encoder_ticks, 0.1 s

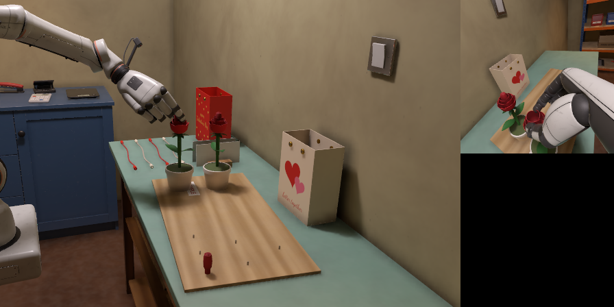R joints -34 -3 114 142 -77 0, 615 129 254, 69 9 -72, 12 -99 -1, 13, tips 21 42 176, 22 89 178, 9 64 89, -14 60 80, -31 59 73. Torso joints 357. Camera 193 -1156 611, 40 85 -33, 91 -42 4
1659,2016,3348,3662,1171,2047,13,21,42,176,22,89,178,9,64,89,-14,60,80,-31,59,73,357

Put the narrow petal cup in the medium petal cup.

1658,2017,3350,3661,1172,2049,0,21,45,176,22,87,178,9,64,89,-14,60,79,-30,59,73,357
